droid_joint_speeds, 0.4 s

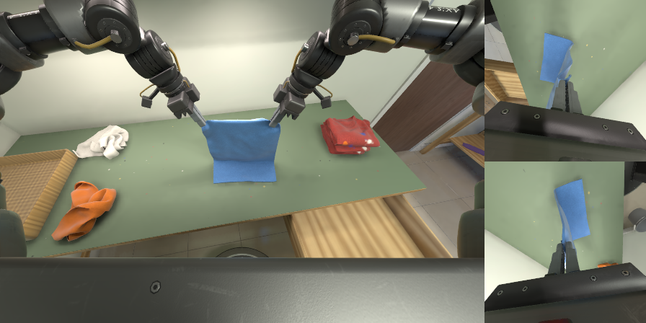R joints 109 28 -96 104 -67 17 87, 528 -100 1031, 6 35 -94, -100 9 -3, 5. L joints 107 32 -93 105 -71 18 84, 530 132 1031, 6 -35 -94, 99 11 2, 3. Torso joints 695. Base. Head 0 54. Camera 123 0 1380, 58 0 -81, 0 -100 0

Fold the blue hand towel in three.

[-0.13, -0.20, -0.23, -0.43, 0.08, -0.07, -0.31, 0.96, -0.15, -0.20, -0.17, -0.44, 0.04, -0.12, -0.31, 1.00, 0.001, 0.000, 0.000, 0.000, 0.00, 0.00]
